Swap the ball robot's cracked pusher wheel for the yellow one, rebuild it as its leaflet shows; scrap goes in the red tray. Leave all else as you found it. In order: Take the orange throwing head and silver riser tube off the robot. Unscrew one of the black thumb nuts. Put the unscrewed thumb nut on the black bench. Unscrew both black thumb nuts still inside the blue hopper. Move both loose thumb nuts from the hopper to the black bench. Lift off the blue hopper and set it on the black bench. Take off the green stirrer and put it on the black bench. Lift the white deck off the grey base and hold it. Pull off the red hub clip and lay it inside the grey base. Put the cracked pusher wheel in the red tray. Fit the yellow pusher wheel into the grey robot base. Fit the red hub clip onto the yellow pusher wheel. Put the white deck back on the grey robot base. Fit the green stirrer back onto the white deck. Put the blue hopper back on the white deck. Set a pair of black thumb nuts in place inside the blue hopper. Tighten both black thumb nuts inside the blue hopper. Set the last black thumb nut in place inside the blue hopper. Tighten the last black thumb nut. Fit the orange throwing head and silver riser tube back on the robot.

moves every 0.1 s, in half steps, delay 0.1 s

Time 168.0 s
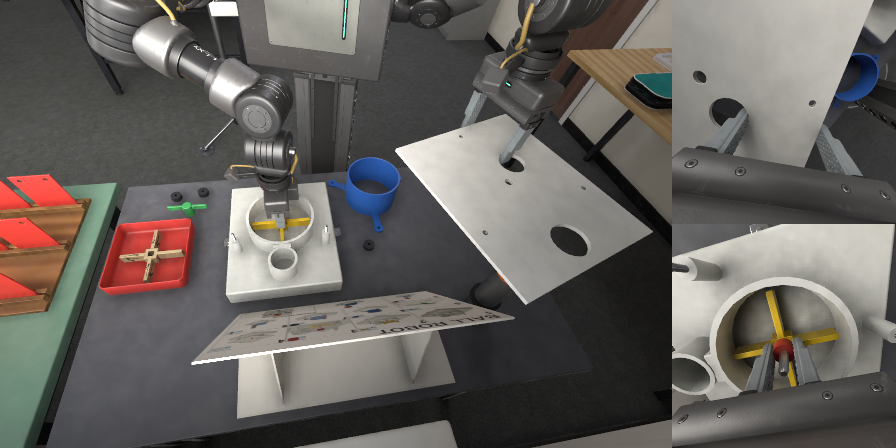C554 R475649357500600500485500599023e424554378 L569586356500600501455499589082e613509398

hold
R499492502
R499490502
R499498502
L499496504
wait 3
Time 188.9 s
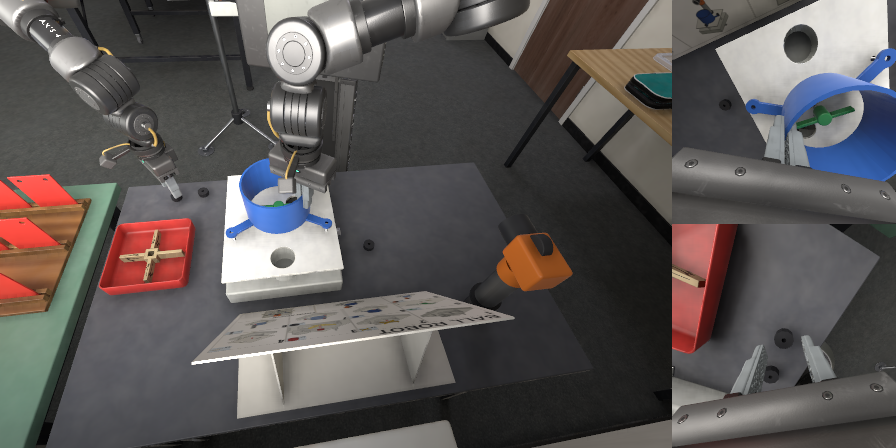C554 R400658385501600500427500569045e356556411 L490624349500600501409500542002e546531363

L502512501
L502512501
L500512500
L500510500
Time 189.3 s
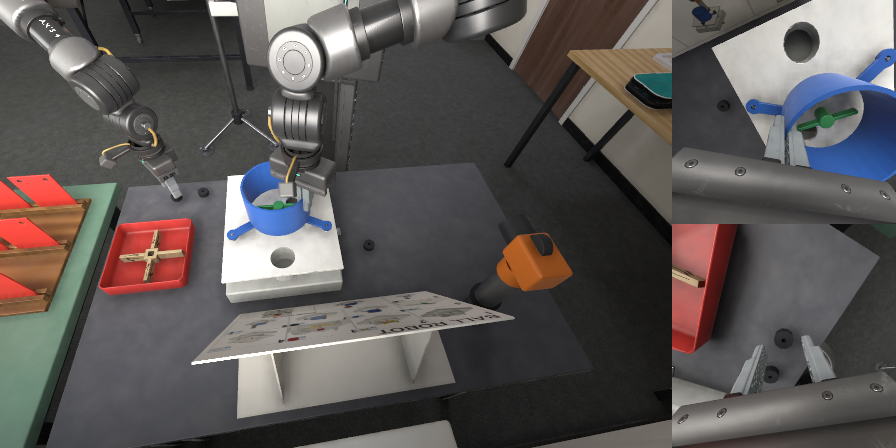C554 R400658385501600500427500569045e356556411 L490626350500600501409500542002e546533362

L499510502
L499510502
L500510500
L500506500
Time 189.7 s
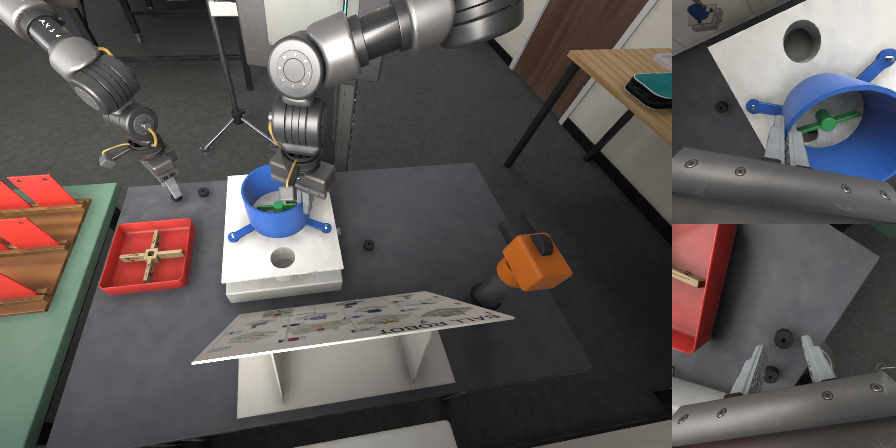C554 R400658385501600500427500569045e356556411 L490629350500600501409500542002e545534362

hold
hold
R500504500 L502502501500500500540
R500508500
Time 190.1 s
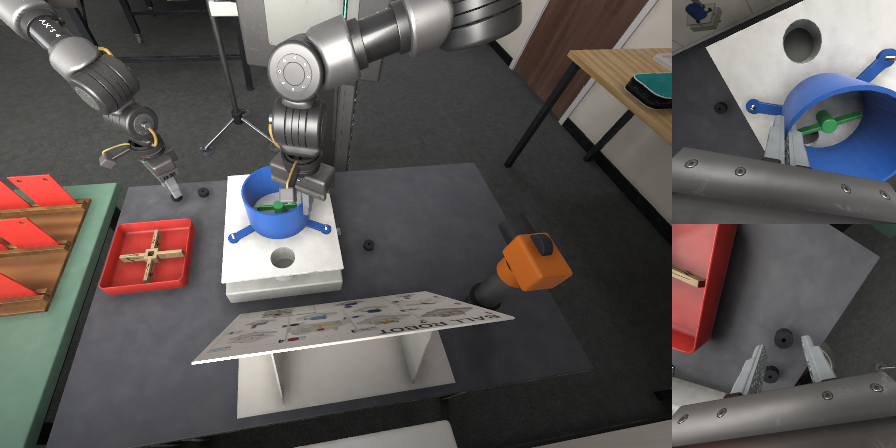C554 R400658385501600500427500569045e356556411 L490629350500600500409500542002e545535362

R502516501499500502500
R503522499 L500500500
R503526499 L500492500
R500528500 L500480500e502480505
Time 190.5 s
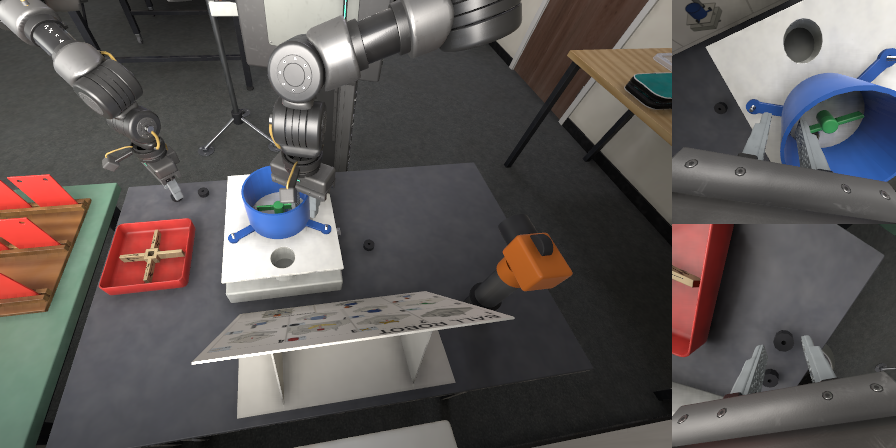C554 R400660385500600500427500569045e356557410 L490630350500600500409500542039e545535362

R499524502 L500460500e505466510
R499516502 L502444501
L506438502500498500500
L515442501500494500500
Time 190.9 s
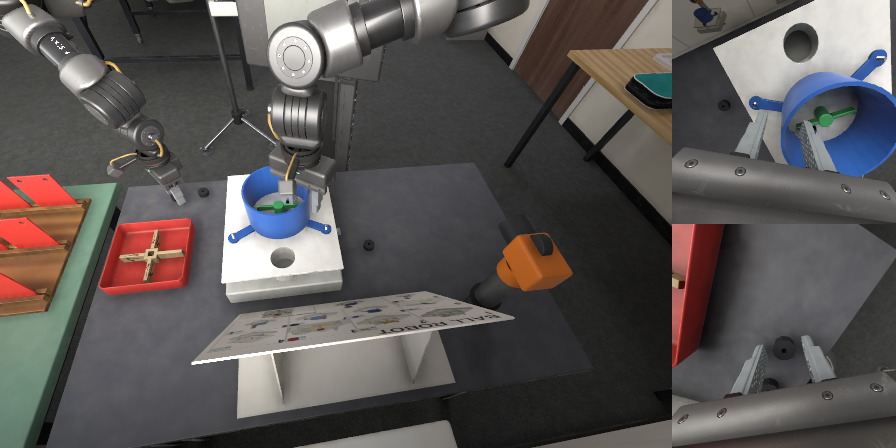C554 R400665385500600500427500569045e357561410 L490623350500600500409500542042e546530363

L529462502500490500500
L548486502502484501500
L569514503500476500500
L584536502500470500500
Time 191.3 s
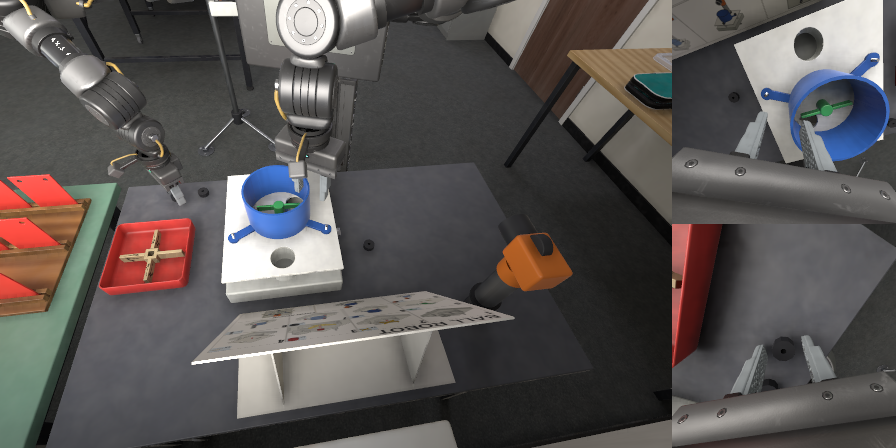C554 R400665385500600500427500569045e357561410 L495616350500600500407500537042e552525365

L594550503500466500500
L598556504500466500500e589536495
L594560505500466500500e581536498
R500500500 L585562504500464500500
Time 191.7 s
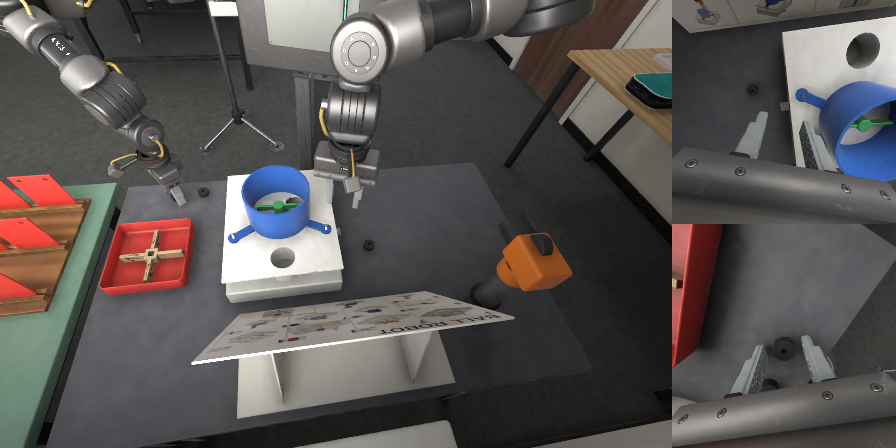C554 R400665385500600500427500569045e357561410 L512624350499600500401499516042e568531363

L571568503500464500500
L556574503500464500500
L538584500501464498500
L521586501501466498500
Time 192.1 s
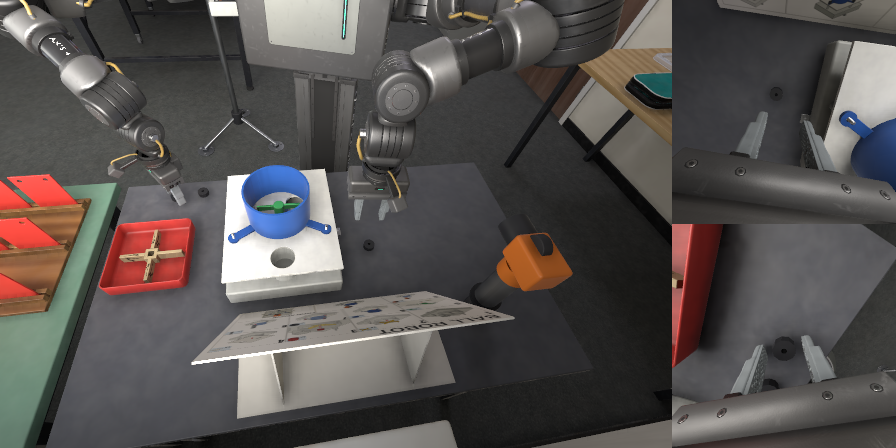C554 R400665385500600500427500569045e357561410 L526637351499600500400499493042e580540363

L508586501500468500500
L502582501500470500500
L500564500498476499500e490544492
L500542500498484499500
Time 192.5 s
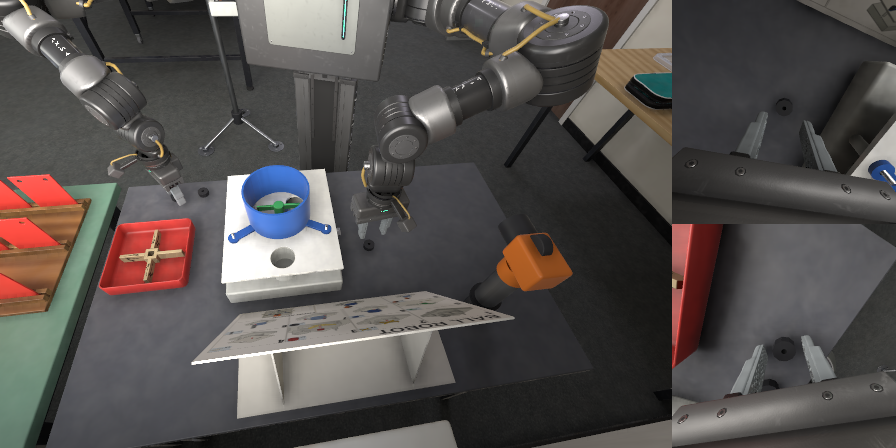C554 R400665385500600500427500569045e357561410 L529653351500600501404500471042e581553361

L500518500
hold
L500500500
L500500500
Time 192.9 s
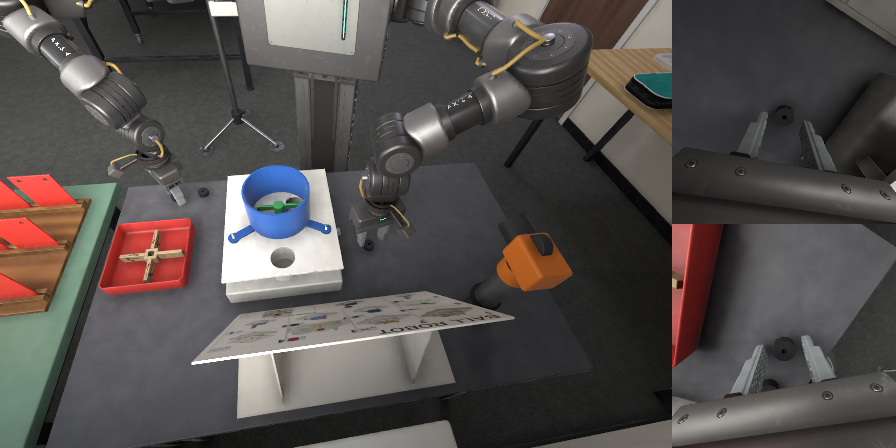C554 R400665385500600500427500569045e357561410 L529659351500600500407500464042e580556360

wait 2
L500502500
L500506500
L500514500
L498520499
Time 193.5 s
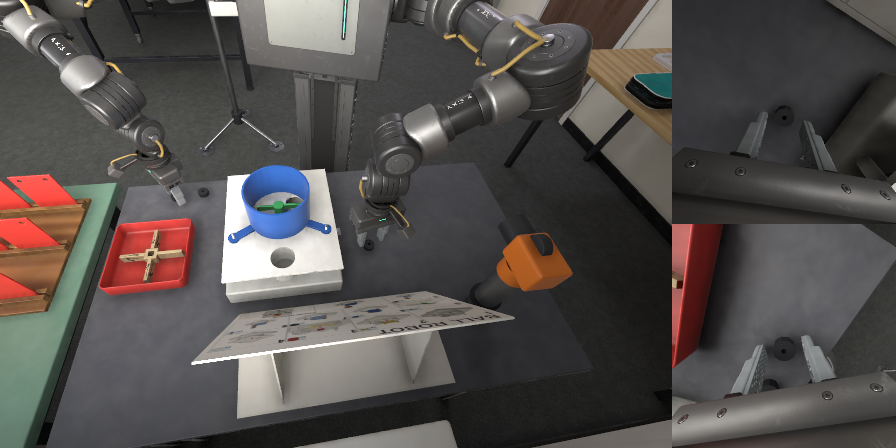C554 R400665385500600500427500569045e357561410 L529659351500600500407500464042e580557360

L498524499
L498524499
L500520500
L500514500
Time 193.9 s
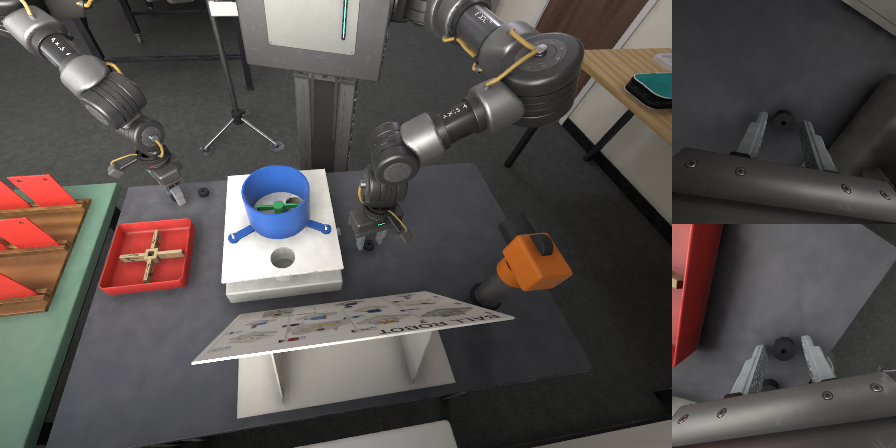C554 R400665385500600500427500569045e357561410 L529663351500600500407500464042e579560360

L499508502502498501500
hold
L500500500
hold
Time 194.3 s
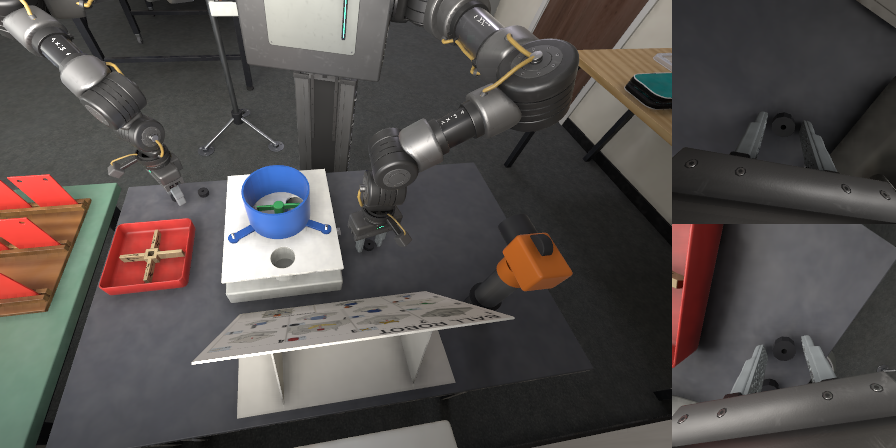C554 R400665385500600500427500569045e357561410 L529665351500600501407500464042e579562360

hold
R500500500500500500460 L502498501498500499460
R500500500500500500460 L503498499498500499460
R500500500500500500460 L502498501498500499460
R500500500500500500461 L502500501500500500472
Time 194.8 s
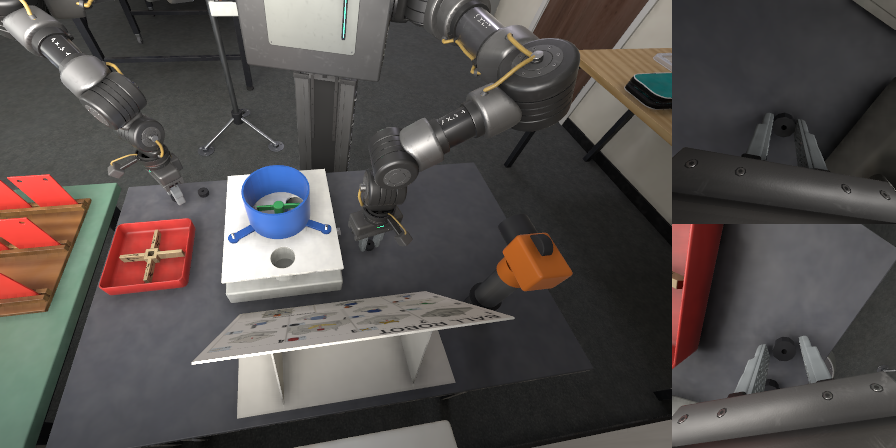C554 R400665385500600500427500569032e357561410 L529665351500600500407500463027e579561360

hold
R500498500 L500498500
R500492500 L500490500
R503482499 L500476500
R508468494500496500500 L500454500
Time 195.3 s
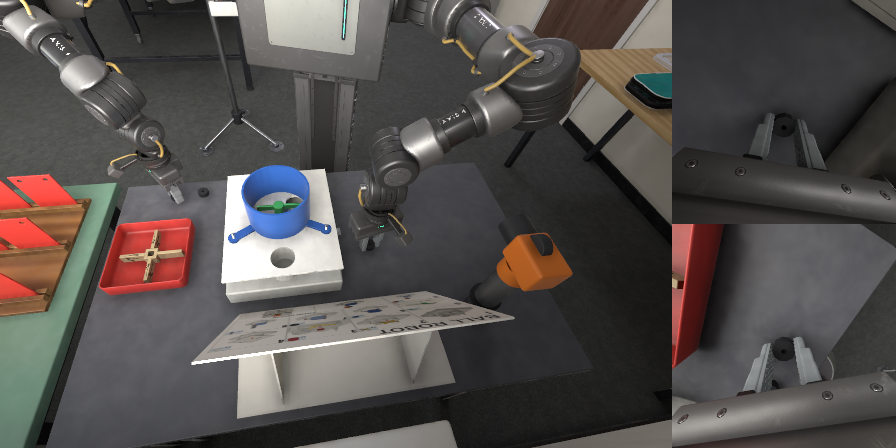C554 R400665385500600500427500569026e357561410 L529665351500600500407500463026e579561360

R520456484502490501500 L497432501
R542450464502478501500 L490418499e496436505
R564448444500468500500 L478416497500498500500
R579446430500460500500 L462420493500496500500
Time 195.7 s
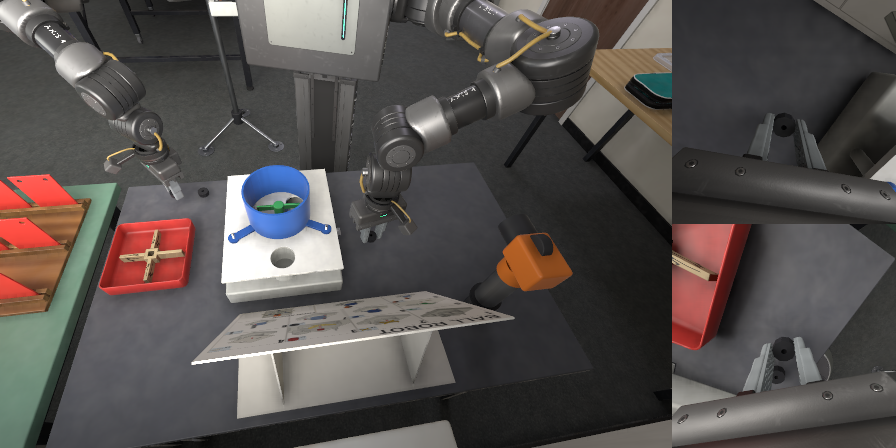C554 R403659383500600500425500566026e360556407 L529655351500600500407500464026e580553361

R586446424500458500500e583456438 L444424491500494500500
R588446424500458500500e591454440 L428430488500492500500
R587446426500458500500 L418434486501492498500
R585446426498458499500 L414438487500492500500
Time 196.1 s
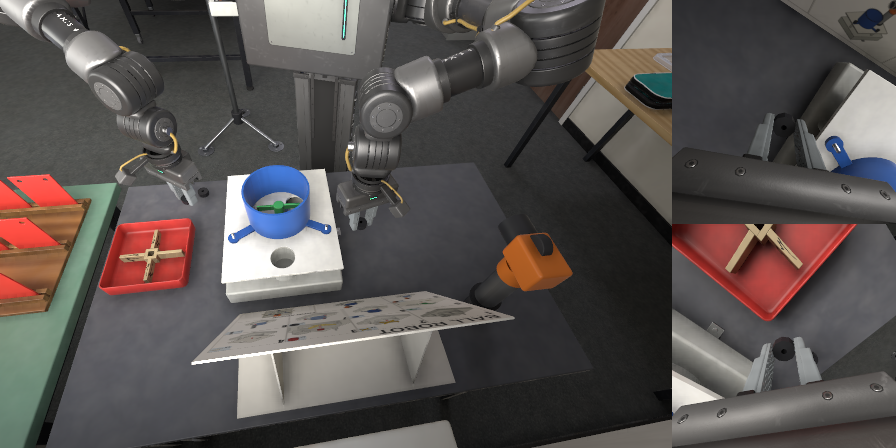C554 R419648368499600501409499542026e375548396 L519639349500600500408500460026e573543361

R586446424498458499500 L419444489500492500500
R586446424501458498500 L439456492500494500500
R587446426501458498500 L462472493500488500500
R584448428500458500500 L482486496499452502500e480486504
